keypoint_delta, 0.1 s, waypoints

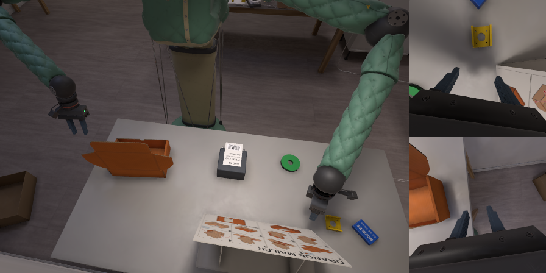R -570 813 598, -2 94 -34, -100 0 5, 40. L 394 877 275, 14 98 -11, -49 -3 -87, 80. Base. Camera 959, -2 82 57, 100 3 0

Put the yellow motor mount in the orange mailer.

R500500500 L540506475514501502485499515 B500501500
